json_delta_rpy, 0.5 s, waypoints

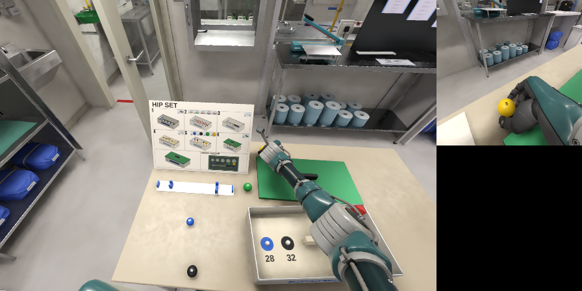R 748 27 18, 33 44 -84, 80 -60 -1, 22, tips 15 21 125, 15 73 125, 6 43 74, -10 40 66, -21 39 59. Base. Camera 129 26 692, 62 24 -74, 36 -93 0

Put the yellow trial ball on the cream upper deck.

{"arm": {"position": {"x": 0.1, "y": -0.2, "z": 1.0}, "grip": 0.05, "thumb": {"thumb_x": 1.0, "thumb_y": 14.6, "thumb_z": -3.1}, "index": {"index_x": 2.0, "index_y": -14.5, "index_z": -3.1}, "middle": {"middle_x": 0.0, "middle_y": 0.0, "middle_z": -4.1}, "ring": {"ring_x": 0.0, "ring_y": 0.0, "ring_z": -3.0}, "little": {"little_x": 1.0, "little_y": 0.0, "little_z": -3.0}}}
